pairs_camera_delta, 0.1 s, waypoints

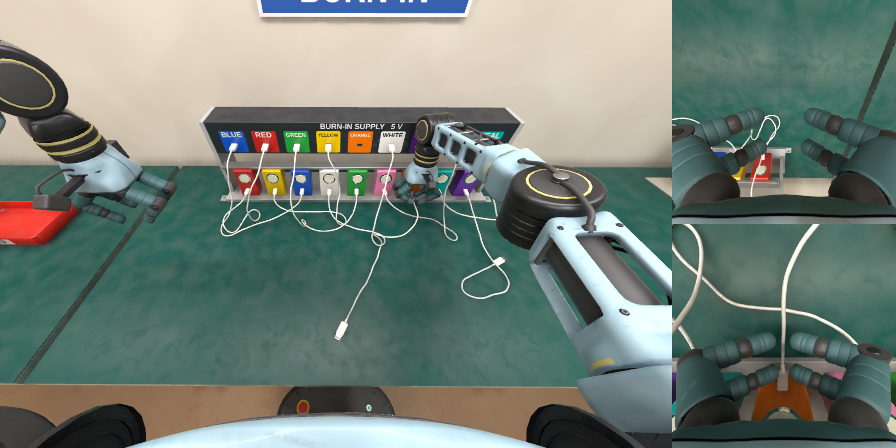R 233 -65 682, 0 72 69, -100 0 0, 12, tips 19 -15 108, 19 13 108, -19 13 108, -19 -13 107. L -345 -14 408, 0 64 77, -100 0 -1, 34, tips 19 25 110, 19 -25 109, -19 -25 109, -19 25 110. Base. Head 0 50. Camera 516, 0 -64 -77

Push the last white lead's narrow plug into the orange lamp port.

R: position x=+1 y=+1 z=-1 rotation rx=-0.3 ry=-0.1 rz=+0.0 grip=+22 thumb thumb_x=+0 thumb_y=-10 thumb_z=+1 index index_x=+0 index_y=+11 index_z=+1 middle middle_x=+0 middle_y=+15 middle_z=+2 ring ring_x=+0 ring_y=-15 ring_z=+2 | L: rotation rx=+0.0 ry=+0.1 rz=+0.3 grip=+1 thumb thumb_x=+0 thumb_y=+0 thumb_z=+0 index index_x=+0 index_y=+0 index_z=+0 middle middle_x=+0 middle_y=+0 middle_z=+0 ring ring_x=+0 ring_y=+0 ring_z=+0 | base forward=+0 left=+0 turn_left=+0.0 | head pan=-0.1 tilt=+0.0
